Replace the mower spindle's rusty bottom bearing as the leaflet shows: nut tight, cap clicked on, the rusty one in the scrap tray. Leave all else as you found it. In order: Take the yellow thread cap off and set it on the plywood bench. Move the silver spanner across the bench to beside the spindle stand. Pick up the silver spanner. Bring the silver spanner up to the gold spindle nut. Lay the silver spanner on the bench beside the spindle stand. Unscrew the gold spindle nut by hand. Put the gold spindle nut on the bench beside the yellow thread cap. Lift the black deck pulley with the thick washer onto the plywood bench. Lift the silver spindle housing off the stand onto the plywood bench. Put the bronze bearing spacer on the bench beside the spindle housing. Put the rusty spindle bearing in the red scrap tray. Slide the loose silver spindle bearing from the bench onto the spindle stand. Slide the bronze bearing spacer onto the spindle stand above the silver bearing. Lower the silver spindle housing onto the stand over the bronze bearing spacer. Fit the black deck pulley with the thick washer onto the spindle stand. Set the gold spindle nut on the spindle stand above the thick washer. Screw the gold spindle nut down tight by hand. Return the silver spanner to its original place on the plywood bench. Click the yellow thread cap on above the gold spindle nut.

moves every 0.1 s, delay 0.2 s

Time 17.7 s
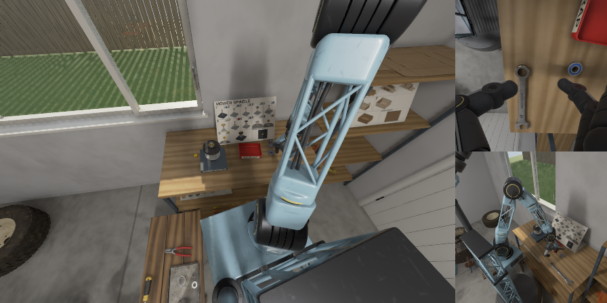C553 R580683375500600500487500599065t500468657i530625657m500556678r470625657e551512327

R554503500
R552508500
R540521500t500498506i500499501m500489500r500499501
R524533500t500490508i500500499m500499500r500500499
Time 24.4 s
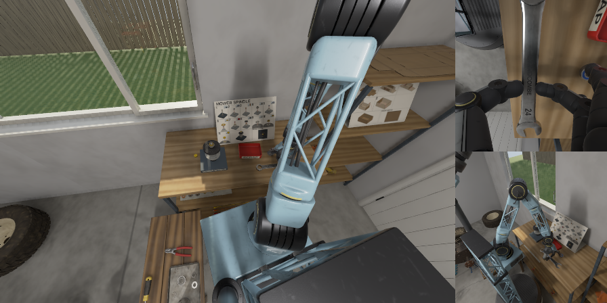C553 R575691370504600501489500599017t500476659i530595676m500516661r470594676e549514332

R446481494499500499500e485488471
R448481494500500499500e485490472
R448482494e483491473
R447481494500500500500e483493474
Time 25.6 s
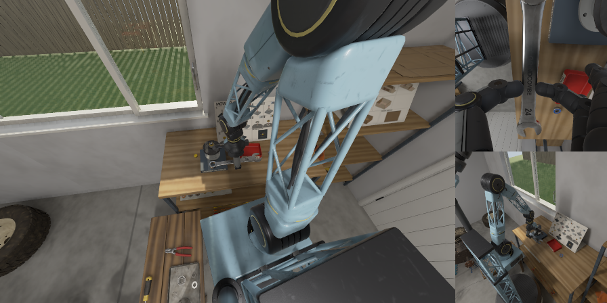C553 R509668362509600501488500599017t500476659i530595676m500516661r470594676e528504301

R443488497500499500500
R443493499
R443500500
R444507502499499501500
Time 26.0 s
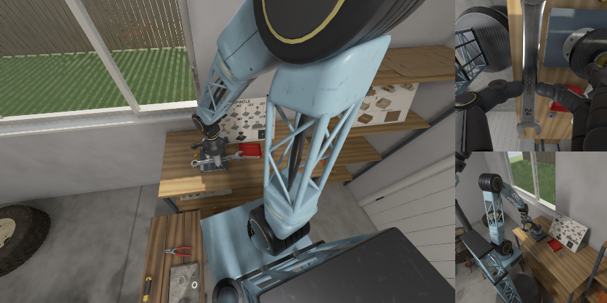C553 R483661360511599502487499599017t500476659i530595676m500516661r470594676e521504302

R446516504499500501500
R450525506500502501500
R455533508500503501500
R461539510500504501500
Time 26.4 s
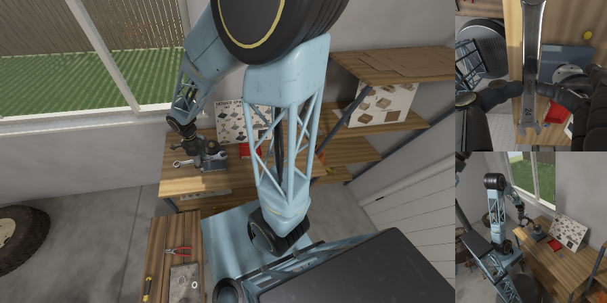C553 R460666361511599501487500599017t500476659i530595676m500516661r470594676e508510313

R466543512500504501500
R469545514
R471546515500499501500
R475547517501496501500
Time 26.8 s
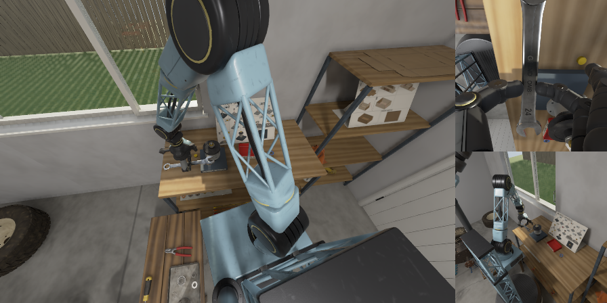C553 R446680364512599500492501600017t500476659i530595676m500516661r470594676e494519324

R479542516501496501500
R484534513501497501500
R490524509501497501500
R497517504
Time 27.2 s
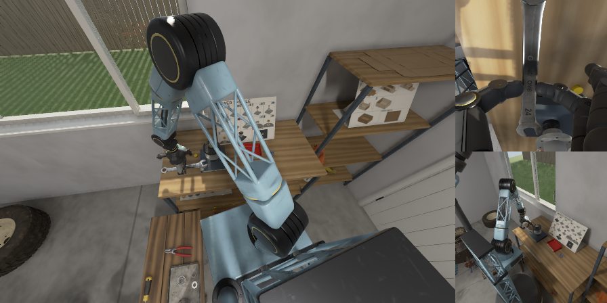C553 R434701371512599501488501599017t500476659i530595676m500516661r470594676e477535337

R500510502
hold
hold
hold
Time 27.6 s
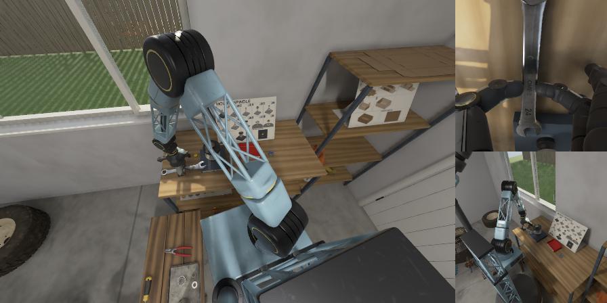C553 R432707373511599501486500599017t500476659i530595676m500516661r470594676e474539339

R501501500t500508496m500487493
Rt500503499m500496498
Rt500499500m500501500
hold
Rt500498500
R501499500t500498500m500502500
R501492500t500496500i500502499m500504500r500502499
R500485500t500494500i500511494m500509500r500511495
R500481500t500492500i500517491m500511500r500520489
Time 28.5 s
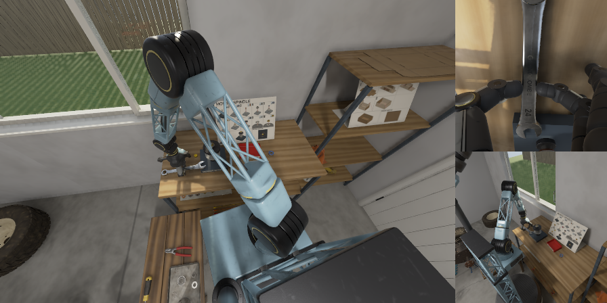C553 R432707373511599502486500599019t500475659i530595676m500518661r470594676e474539339

R500484500t500495499i500517490m500508499
R500490500t500498499i500515490r500516490
Rt500501500i500513490r500512492
Rt500501500i500510492r500509493
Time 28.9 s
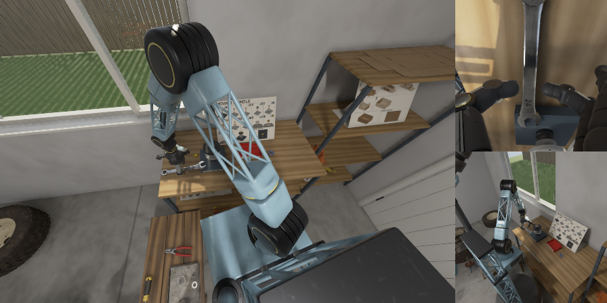C553 R432701373511599502486500599036t500469658i530609668m500528661r470610668e477535337

Ri500507494r500505496
Ri500504497
Rt500493508i500498503m500507507r500498501
Rt500477518i500486511m500526517r500486510
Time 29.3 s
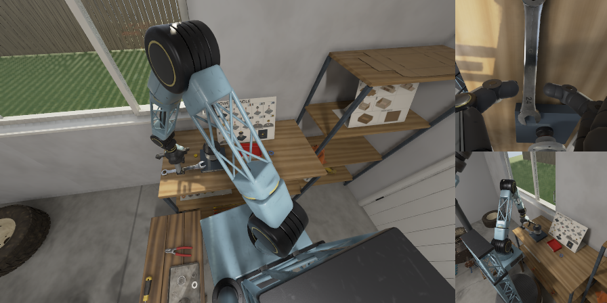C553 R432700373511599502486500599036t500469658i530623658m500529660r470622659e477534337

Rt500456520i500475517m500548519r500475516
Rt500447511i500471517m500552510r500473516
Rt500464503r500480510
Rt500479498r500489505
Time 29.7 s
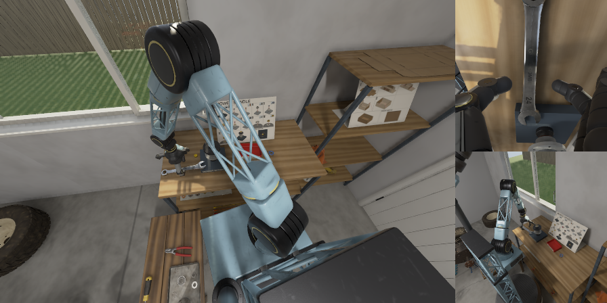C553 R432700373511599502486500599101t500440677i530604673m500565680r470606670e477534337

Rt500490497i500498500m500505499
hold
Rt500499499i500498500m500498500r500497501
Rt500504500i500495500m500494500r500494501
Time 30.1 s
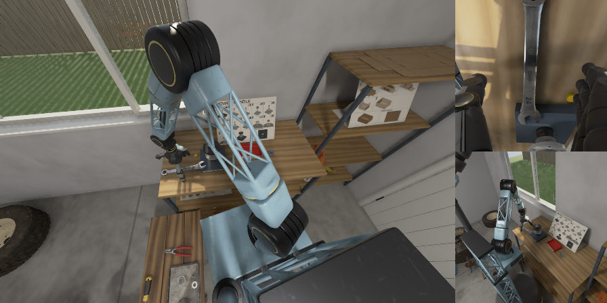C553 R432700373511599502486500599152t500411677i530591678m500589678r470591678e477534337

R500500500501500501500t500508500i500492500m500491500r500491500
Rt500510500i500490500m500490500r500489500
Rt500510499i500490499m500490499r500490499
R501500500501500500500t500508499i500490499m500490499r500490499
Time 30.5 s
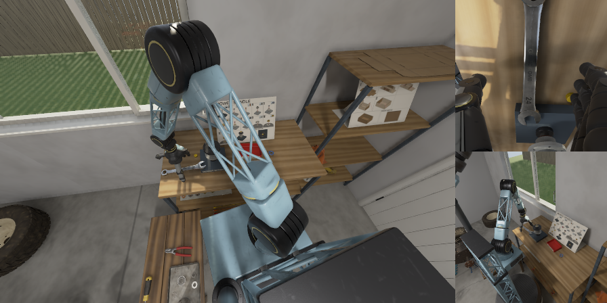C553 R432700373511599502486499599147t500413677i530585679m500584679r470585679e477534336

Rt500507500i500490500m500490500r500490500
R501500499501500500500t500506500i500490500m500490500r500490500
Rt500507500i500489500m500489500r500489500
R500500499501500500500t500507500i500488500m500488500r500488500
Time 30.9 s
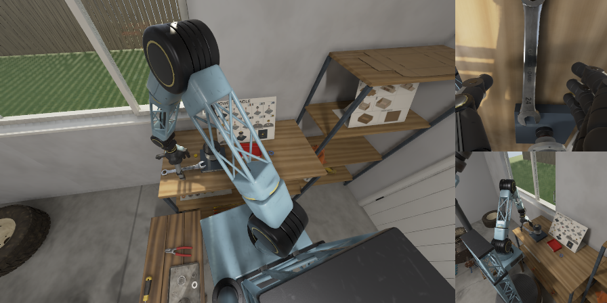C553 R432700373510599503486498599124t500424676i530572678m500571678r470571678e477534336

Rt500508499i500488500m500488500r500488500
R500500499501500500500t500508499i500489500m500488500r500488500
R500500500501500500500t500509500i500489500m500489500r500489500
R500500500502500500500t500509500i500489500m500489500r500489500
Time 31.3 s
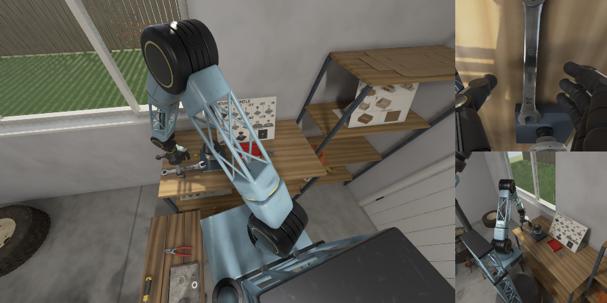C553 R433700372510599505486497599100t500433676i530557678m500556678r470556678e476534334

Rt500510500i500488500m500488500r500488500
R501501499501500500500t500511500i500488500m500488500r500488500
R501501500501500500500t500511500i500488500m500488500r500488500
Rt500511500i500490500m500495500r500495500
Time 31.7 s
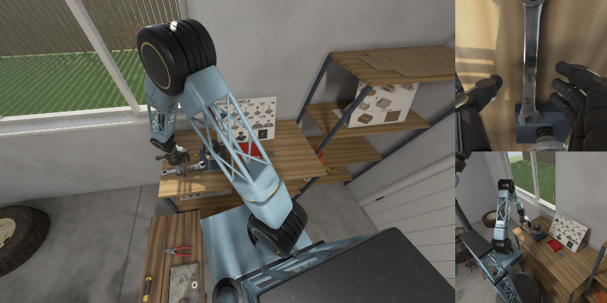C553 R432700372510599506486495599080t500441676i530545678m500544678r470544678e476533333

R500501499501500500500t500511500i500495500m500495500r500495500
R500502499t500511500i500496500r500497500
R500503499t500512500i500498500r500497500
R500503500t500503500i500497500m500498500r500498500
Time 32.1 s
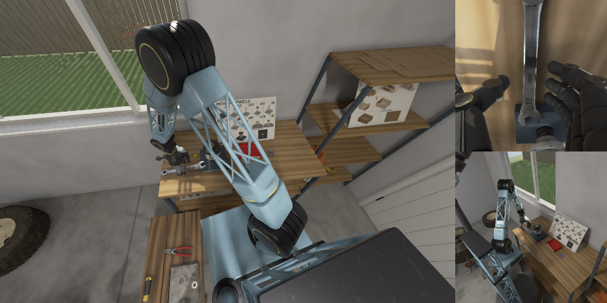C553 R433701372510599508486494599058t500453676i530533678m500534678r470535678e475533332

R501503501t500511497i500493498m500493498r500493498
R500502500t500502500i500501500m500499500r500499500
R500502500t500501500i500501500
R500502500t500508499i500498500m500498500r500498500
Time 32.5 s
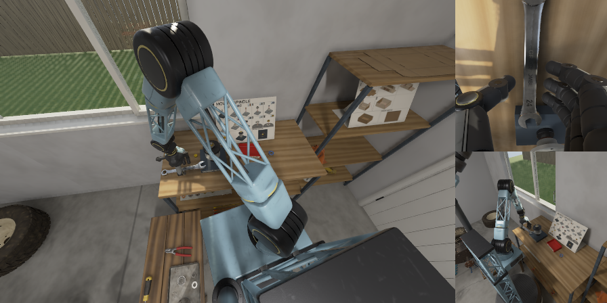C553 R433702372510599508486494599045t500462676i530530678m500530678r470531678e474534332

Rt500502500i500501500m500502500r500502500
R501502500
Rt500498501
R500502500
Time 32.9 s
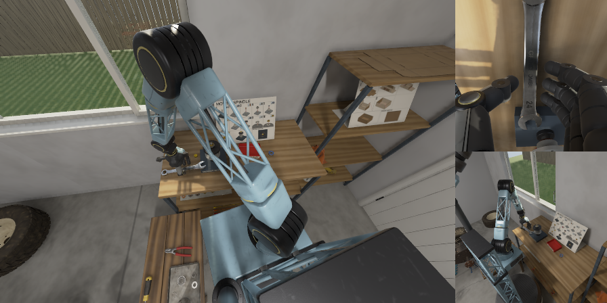C553 R433703372510599508486494599038t500468675i530529678m500529677r470530678e473535333

hold
R500501500
R501501500
R501502500
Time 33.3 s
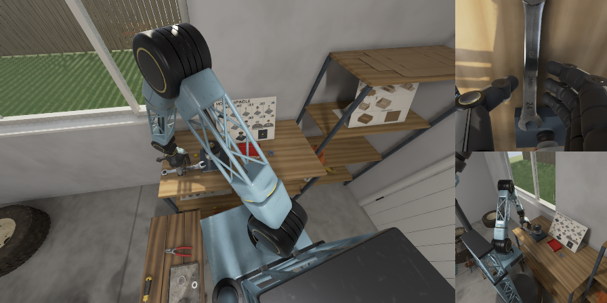C553 R433703372510599508486494599042t500466676i530531678m500531678r470532678e473535333

R500502500
hold
R500501500
hold
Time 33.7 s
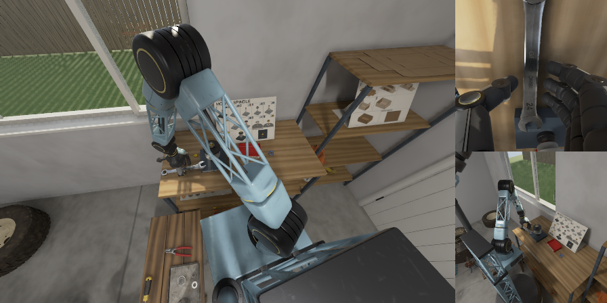C553 R433704372510599508486494599042t500466676i530531678m500531678r470532678e473535333

R500502500
hold
R500501500
R501501500
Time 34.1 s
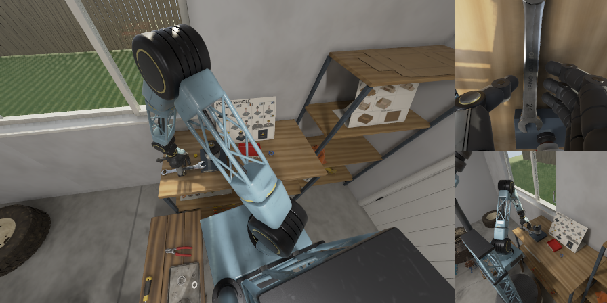C553 R433705372510599508486494599042t500466676i530531678m500531678r470532678e472536333

hold
R500501500
hold
hold
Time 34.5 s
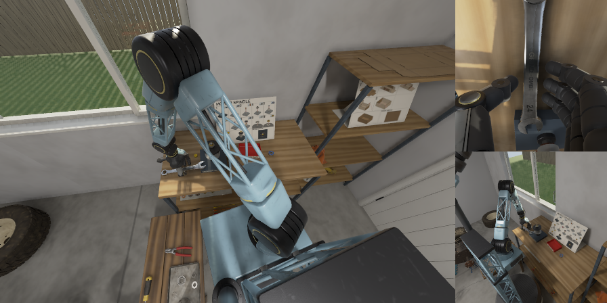C553 R433705372510599508486494599042t500466676i530531678m500531678r470532678e472536333

hold
Rt500503500i500497500m500498500r500497500
Rt500505500i500496500m500496500r500496500
hold
Rt500505500i500496500m500496500r500496500
Rt500505500i500496500m500496500r500496500
Rt500505500i500496500m500496500r500496500
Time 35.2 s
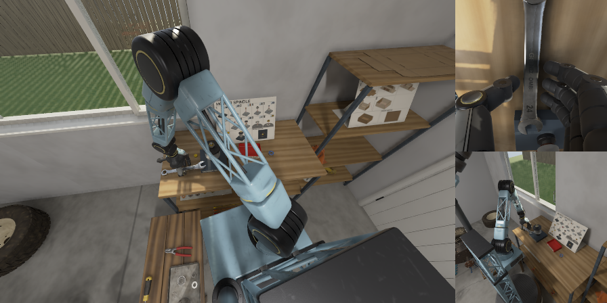C553 R433705372510599508486494599034t500470676i530527678m500528678r470528678e472536333

Rt500505500i500496500m500496500r500496500
Rt500505500i500496500m500496500r500496500
Rt500499500i500496500m500496500r500496500
Rt500499500i500496501m500496501r500501501
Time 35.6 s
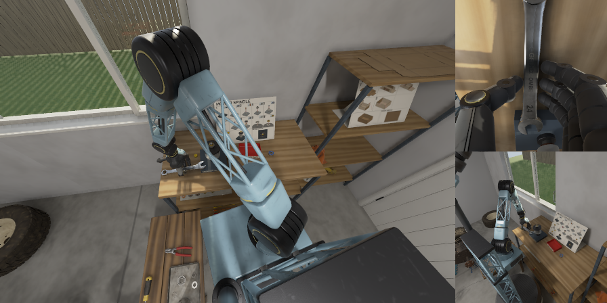C553 R433705372510599508486494599026t500475676i530523678m500524678r470524678e472536333

Rt500501499i500501500m500501500r500501500
Rt500507498i500500499m500500499r500499499
Rt500512496i500497498m500498498r500495498
Rt500514496i500494498m500494498r500493498
Rt500512496
R500498500i500493498
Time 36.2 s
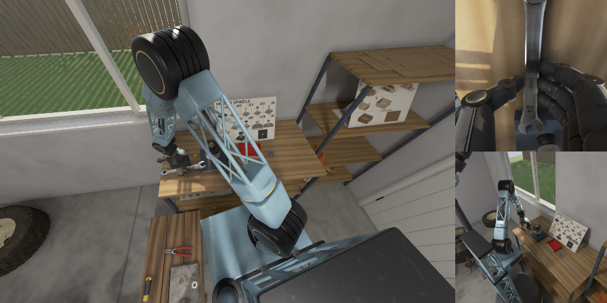C553 R433705372510599508486494599021t500477675i530521678m500522677r470523678e472536333

R500497500
R500496500
R501496500i500494498
R501496500
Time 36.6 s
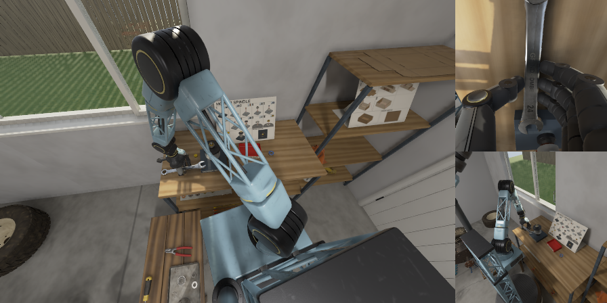C553 R433705372510599508486494599020t500478675i530521678m500522677r470523678e472536333

R500495500
R500494500
R500487500
R500478501
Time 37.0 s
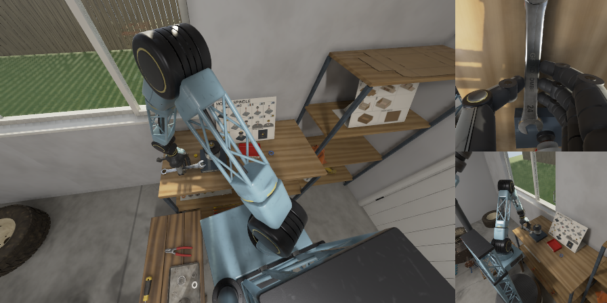C553 R433703372510599508486494599020t500478675i530521678m500522677r470523678e473535333

R496470507500503501500
R490469516500509501500
R484469526500515502500
R481469532500518502500
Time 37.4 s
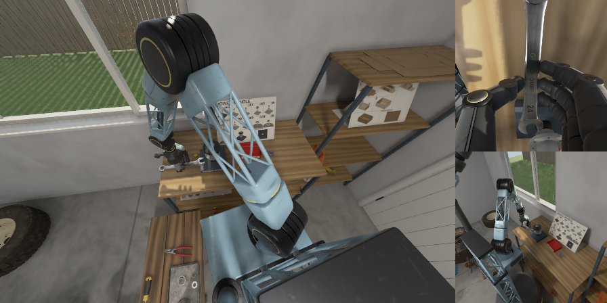C553 R432694374510599508489493599020t500478675i530521678m500522677r470522678e477531331

R484469535500519502500
R490469536501519503500
R500469535501520503500
R511468534501520503500
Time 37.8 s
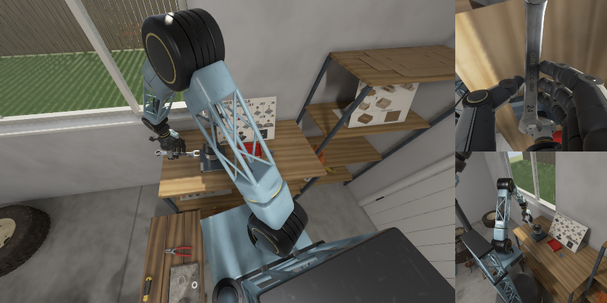C553 R425682387508599505515493599020t500478675i530521678m500522677r470522678e480530331

R522468534501519503500
R531469535501519502500
R535473532501518502500
R533479529502517502500
